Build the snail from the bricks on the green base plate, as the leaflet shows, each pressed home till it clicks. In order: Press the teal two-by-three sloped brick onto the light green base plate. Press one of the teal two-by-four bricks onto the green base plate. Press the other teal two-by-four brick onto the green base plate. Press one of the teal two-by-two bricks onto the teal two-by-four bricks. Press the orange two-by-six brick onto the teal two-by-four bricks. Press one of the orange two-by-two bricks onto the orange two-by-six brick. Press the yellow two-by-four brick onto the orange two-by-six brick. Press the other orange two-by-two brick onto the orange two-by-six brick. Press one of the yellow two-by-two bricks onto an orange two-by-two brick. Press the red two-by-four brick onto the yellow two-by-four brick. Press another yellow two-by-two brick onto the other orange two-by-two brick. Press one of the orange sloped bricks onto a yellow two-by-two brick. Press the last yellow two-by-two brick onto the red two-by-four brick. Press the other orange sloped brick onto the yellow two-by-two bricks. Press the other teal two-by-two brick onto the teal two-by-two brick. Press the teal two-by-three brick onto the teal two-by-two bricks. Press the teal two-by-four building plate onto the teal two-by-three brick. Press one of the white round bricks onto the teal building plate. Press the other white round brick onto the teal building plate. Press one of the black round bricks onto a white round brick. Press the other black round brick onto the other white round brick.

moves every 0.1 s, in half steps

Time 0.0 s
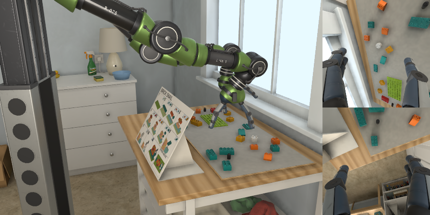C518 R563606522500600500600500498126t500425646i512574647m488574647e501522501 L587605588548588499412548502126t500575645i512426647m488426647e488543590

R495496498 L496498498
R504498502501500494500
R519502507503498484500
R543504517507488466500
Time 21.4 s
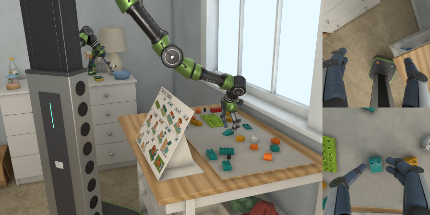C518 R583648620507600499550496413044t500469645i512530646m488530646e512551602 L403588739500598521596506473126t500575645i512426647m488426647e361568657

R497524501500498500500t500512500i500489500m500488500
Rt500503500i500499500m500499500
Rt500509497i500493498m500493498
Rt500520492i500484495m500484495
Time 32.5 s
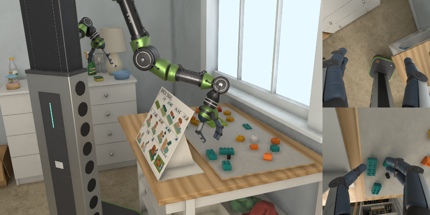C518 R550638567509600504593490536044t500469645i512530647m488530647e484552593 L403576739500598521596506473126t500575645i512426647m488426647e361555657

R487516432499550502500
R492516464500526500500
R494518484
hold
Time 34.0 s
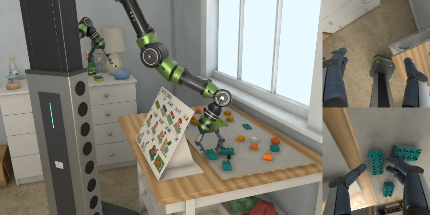C518 R550649557509600501599491514043t500469645i512529647m488529647e493548587 L403576739500598521596506473126t500575645i512426647m488426647e361555657

Rt500511500
Rt500503499i500497499m500497499
Rt500513495i500490496m500490496
Rt500525489i500480492m500481492
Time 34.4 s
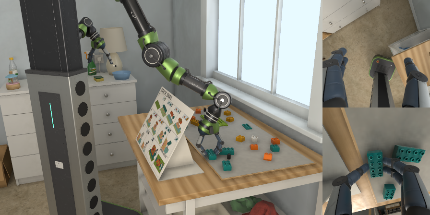C518 R550651557509600501599491514028t500477644i512522646m488521646e494547586 L403576739500598521596506473126t500575645i512426647m488426647e361555657

Rt500531485i500475490m500475490
R498488499
R499476502500498500500i500474490m500474490
R499462511500490500500
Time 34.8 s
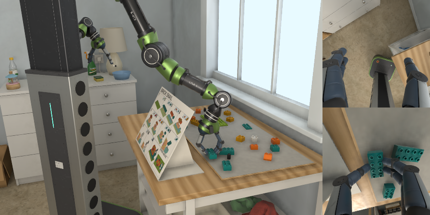C518 R550649557509600501599491514025t500479644i512521646m488521646e493548587 L403576739500598521596506473126t500575645i512426647m488426647e361555657

R503454528500478500500
R508446565500448500500
R515444602500420500500
R522458635500392500500
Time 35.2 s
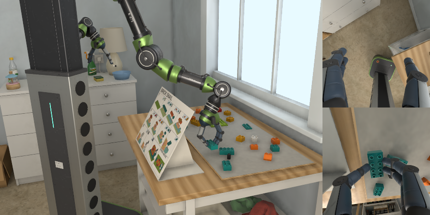C518 R551642564509600503594491532025t500479644i512521646m488521646e486551593 L403576738500598521596506473126t500575645i512426647m488426647e361555657

R524474654500376500500
R525490666502368501500
R527494666502366501500
R527496666502366501500
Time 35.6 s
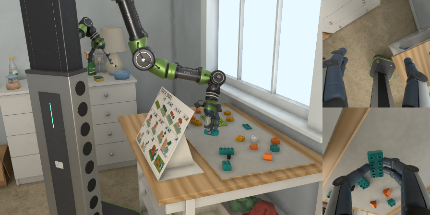C518 R556638593504600508543491590025t500479644i512521646m488521646e480553602 L403576739500598521596506473126t500575645i512426647m488426647e361555657

R527496666501364498500
R526496668501364498500
R528496669503364499500
R527496671503364499500
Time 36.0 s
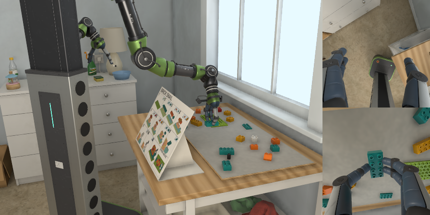C518 R561638621496600508466491594025t500479644i512521646m488521646e479553608 L403576739500598521596506473126t500575645i512426647m488426647e361555657

R530496670503366499500
R528498669503366499500
R528496669503366499500
R528496660503372499500
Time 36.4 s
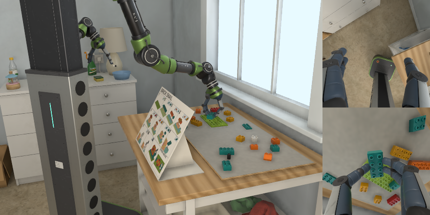C518 R565638650490599503410490543025t500479644i512521646m488521646e484551615 L403576739500598521596506473126t500575645i512426647m488426647e361555657

R526496646503384499500
R521496613504410500500
R514496579504438500500
R508496541504466500500
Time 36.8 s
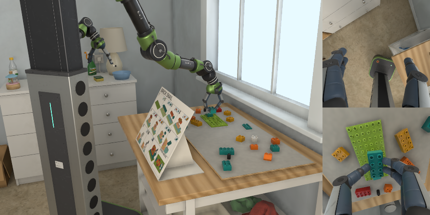C518 R569637671490599497401490487025t500479644i512521646m488521646e491546624 L403576739500598521596506473126t500575645i512426647m488426647e361555657

hold
R499498502503496499500
hold
R498498499
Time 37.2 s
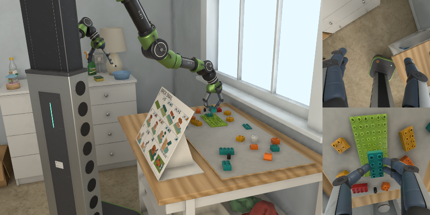C518 R569637673490600498403490480025t500479644i512521646m488521646e492546625 L403576738500598521596506473126t500575645i512426647m488426647e361555657

hold
R498502499 L498504499
R498514499e504514502 L498516499e501516503
R498528499e502530501 L496530498e501532503
R498536499e502540501 L496536498e501540503
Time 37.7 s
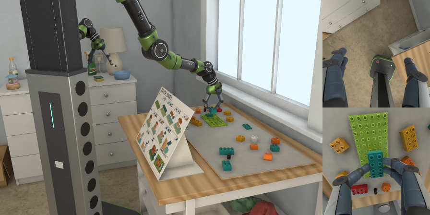C518 R569639673490600498403490480025t500479644i512521646m488521646e492548625 L403578739500598521596506473126t500575645i512426647m488426647e361557656

R500528500e502532501 L498528499e501532503
hold
hold
R499498497
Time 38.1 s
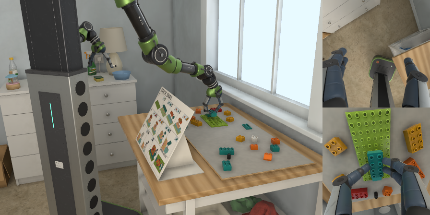C518 R569643673490600498402490480025t500479644i512521646m488521646e492552625 L403582739500598521596506473126t500575645i512426647m488426647e361561657

hold
hold
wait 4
R501500498500498500500
R501504498502496501500
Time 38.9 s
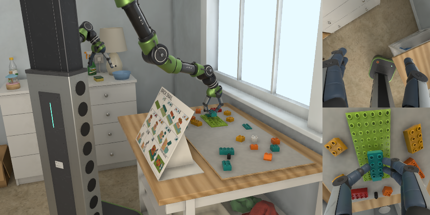C518 R569643673490600498403490480025t500479644i512521646m488521646e492552625 L403582739500598521596506473126t500575645i512426647m488426647e361561657

R503510499
R501516498
R497520501
R497520501
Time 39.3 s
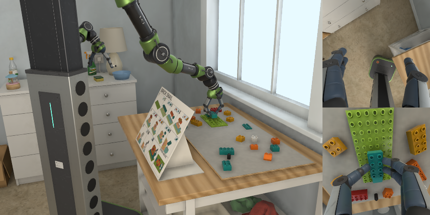C518 R570646673490599499403490478025t500479644i512521646m488521646e494551626 L403582739500598521596506473126t500575645i512426647m488426647e361561657

R497516503500500500500
R497510501
hold
R497502497
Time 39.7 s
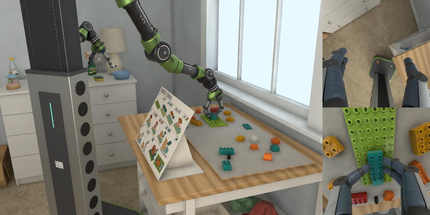C518 R570648673490599499403490478025t500479644i512521646m488521646e495550627 L403582739500598521596506473126t500575645i512426647m488426647e361561657

R497502497
R499502497
R497508497
R495514498
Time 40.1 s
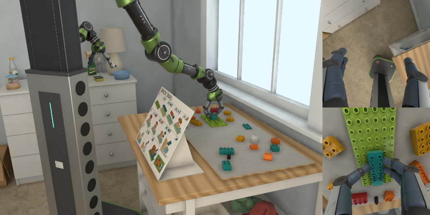C518 R570649673490599499403490478025t500479643i512521646m488521646e496549627 L403582739500598521596506473126t500575645i512426647m488426647e361561657

R495524496
R494530495t500528487i500474489m500474489
R494530495
Rt500529486i500475490m500475490
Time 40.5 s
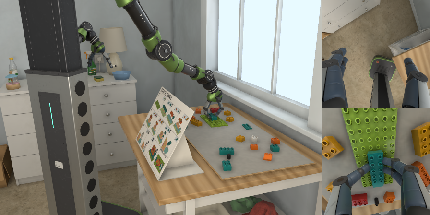C518 R570650673490600499403490478025t500479643i512521646m488521645e498548628 L402582739500598521596506473126t500575645i512426647m488426647e361561657

hold
hold
R493524492
hold
R492516494t500515494i500486496m500486496
